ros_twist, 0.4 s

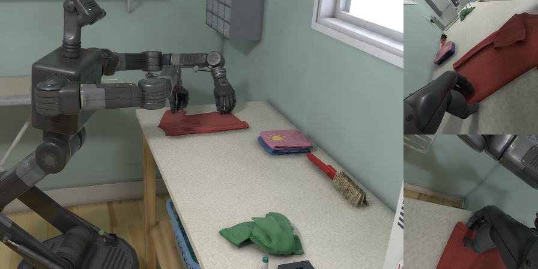R 362 312 876, 0 1 -100, 9 100 1, 26, tips 14 26 125, 21 67 126, 4 68 126, -13 67 122, -28 70 110. L 561 343 876, 2 -1 -100, -46 89 -2, 27, tips 15 -26 124, 21 -68 126, 4 -68 125, -13 -68 122, -28 -71 109. Base. Camera 677 -1661 1638, -9 91 -40, 99 11 3

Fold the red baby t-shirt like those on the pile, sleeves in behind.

right_twist: {linear: {x: 0.000, y: -0.008, z: 0.001}, angular: {x: 0.00, y: 0.00, z: 0.00}}
right_gripper: {position: 0.010}
right_thumb: {thumb_x: -0.001, thumb_y: 0.011, thumb_z: 0.000}
right_index: {index_x: 0.000, index_y: -0.019, index_z: 0.000}
right_middle: {middle_x: 0.000, middle_y: -0.019, middle_z: -0.001}
right_ring: {ring_x: 0.000, ring_y: -0.015, ring_z: 0.000}
right_little: {little_x: 0.001, little_y: -0.019, little_z: 0.000}
left_twist: {linear: {x: 0.004, y: -0.009, z: 0.000}, angular: {x: 0.00, y: 0.00, z: 0.00}}
left_gripper: {position: 0.012}
left_thumb: {thumb_x: 0.000, thumb_y: -0.012, thumb_z: 0.000}
left_index: {index_x: 0.000, index_y: 0.016, index_z: 0.000}
left_middle: {middle_x: 0.000, middle_y: 0.013, middle_z: 0.000}
left_ring: {ring_x: 0.000, ring_y: 0.018, ring_z: 0.000}
left_little: {little_x: 0.001, little_y: 0.016, little_z: 0.000}
cmd_vel: {linear: {x: 0.000, y: 0.000}, angular: {z: 0.000}}
